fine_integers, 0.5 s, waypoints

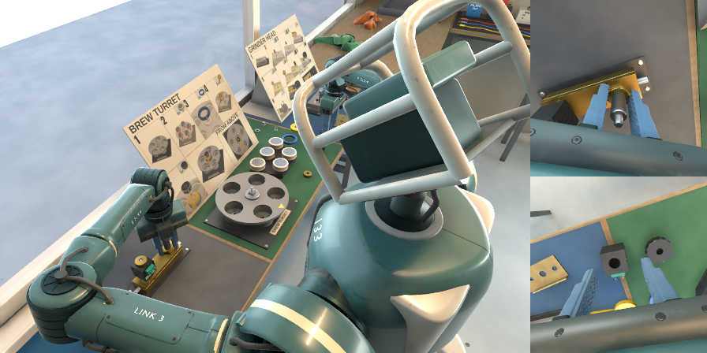R 440 -593 72, 0 0 -100, -10 100 0, 58. L 495 91 49, 0 0 -100, -38 -93 0, 26. Base. Camera -30 390 761, 46 -60 -66, -79 -61 0
44044,-59277,7164,1536,-31363,-1,5765,49536,9077,4945,-30799,6055,-40,2636,0,0,0

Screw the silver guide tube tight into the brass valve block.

44055,-59275,7197,1539,-31368,-2,5766,49526,9075,4944,-30341,7794,-130,4035,-12,-14,-1
